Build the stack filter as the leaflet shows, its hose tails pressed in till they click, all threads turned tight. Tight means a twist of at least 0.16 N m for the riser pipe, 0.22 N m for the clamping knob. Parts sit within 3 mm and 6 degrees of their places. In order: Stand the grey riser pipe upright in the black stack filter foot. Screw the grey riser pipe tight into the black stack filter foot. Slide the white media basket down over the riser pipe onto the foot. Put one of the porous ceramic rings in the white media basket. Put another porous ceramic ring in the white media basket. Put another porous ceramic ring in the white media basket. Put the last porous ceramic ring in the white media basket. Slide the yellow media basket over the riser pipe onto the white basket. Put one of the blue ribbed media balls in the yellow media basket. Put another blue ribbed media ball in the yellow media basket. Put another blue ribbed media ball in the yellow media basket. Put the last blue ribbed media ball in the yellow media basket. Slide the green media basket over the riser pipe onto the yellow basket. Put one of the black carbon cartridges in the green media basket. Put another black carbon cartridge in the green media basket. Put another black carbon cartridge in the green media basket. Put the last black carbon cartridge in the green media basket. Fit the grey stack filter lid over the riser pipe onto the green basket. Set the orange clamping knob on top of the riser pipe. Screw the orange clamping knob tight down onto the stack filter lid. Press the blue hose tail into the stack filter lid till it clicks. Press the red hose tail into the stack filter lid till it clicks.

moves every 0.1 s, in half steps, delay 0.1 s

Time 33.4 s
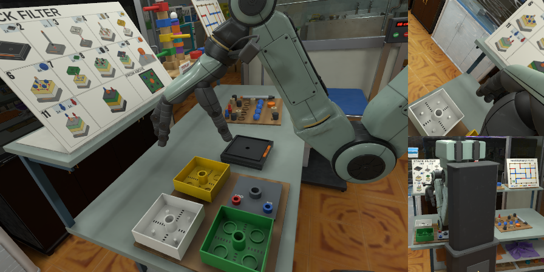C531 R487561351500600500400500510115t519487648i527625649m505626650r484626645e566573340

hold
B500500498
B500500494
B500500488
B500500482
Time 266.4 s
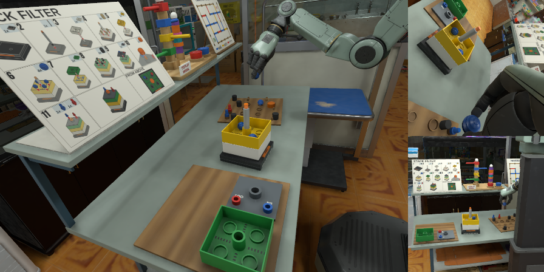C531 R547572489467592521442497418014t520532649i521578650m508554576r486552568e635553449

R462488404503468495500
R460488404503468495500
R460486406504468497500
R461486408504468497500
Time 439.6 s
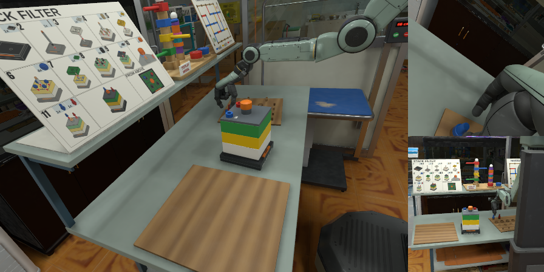C531 R513609495500600501411500546014t520533649i520581650m508552590r487548580e616536443

R502526498t500501500i500498500m499500500r499500500
Rt500502500r499500500
R500504500t500505499i500496499m500500498r500500498
Rt500499500i500501500m500501500r501500500
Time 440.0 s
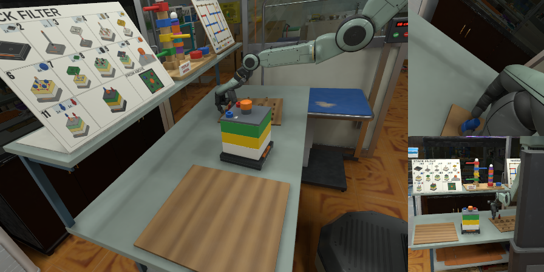C531 R513614494500600501411500546011t520535649i520579650m508552589r486548579e616536444

R500500500t500500501i500501500r501500501
Rt500502501i500499501m500500502
Ri500498501m500500501
Rt500506500i500497501
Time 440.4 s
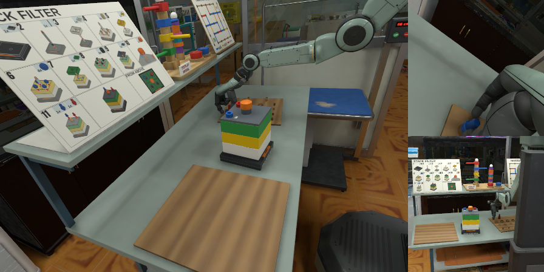C531 R513614494500600501411499546010t520536649i521579650m508553589r487548580e616536444

Rt499506500i500495500
Rt500505500i501494500
Rt500501500i501493500
Rt500502499i500498499
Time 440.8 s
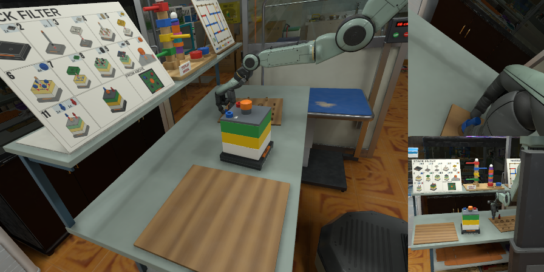C531 R513614494500600501411499546001t519542649i521573651m508552590r487548580e616536444

Rt500506498i500496498m500500499r500500499
Rt501511496i501493497m500500496r500500497
Rt501513496i501490497r500500496
Rm500500496
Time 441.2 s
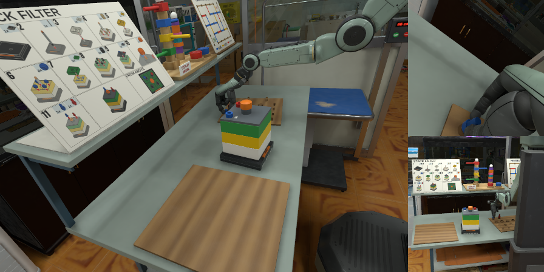C531 R513614494500600501411500546000t519543649i521572650m508553588r487548579e616536444

Rt501511497m500500496r500500497
Ri502490497m500500496r500500497
Rm500500496r500500497
R500496500m500500496r500500497
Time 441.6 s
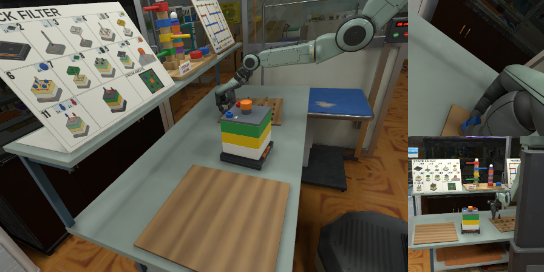C531 R513614494500600501411500546000t519544649i521572650m508553583r487549574e616536444

R500484500i501490497m500500496r500501497
R500468498
R501458484t502510497m500500497r500501497
R501454465500498500500
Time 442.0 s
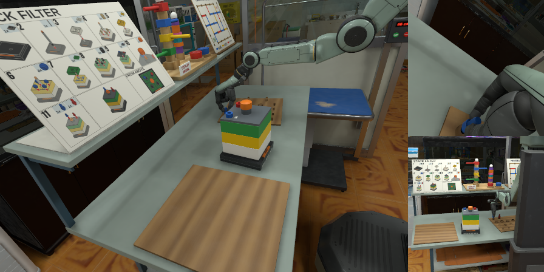C531 R513609494500600501411499546000t519544649i521572650m508553578r487549571e618538442

R498446441m500501498r500501498
R499440425500498500500
R500438418500498500500r499502499
R499436416500498500500
